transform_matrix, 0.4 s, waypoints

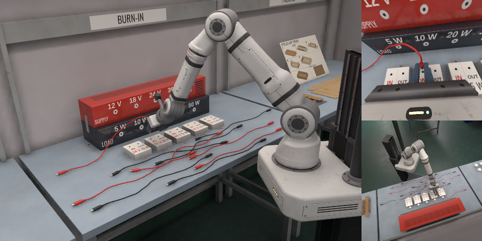R 559 -383 86, 43 -63 -64, -84 -55 -2, 11. Base. Camera 548 1020 708, -8 -92 -39, -99 10 -4
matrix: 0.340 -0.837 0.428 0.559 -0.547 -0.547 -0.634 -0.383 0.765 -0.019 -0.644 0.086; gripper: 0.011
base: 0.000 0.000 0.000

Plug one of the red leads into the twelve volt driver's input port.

matrix: 0.341 -0.837 0.429 0.558 -0.546 -0.548 -0.634 -0.382 0.765 -0.018 -0.643 0.080; gripper: 0.005
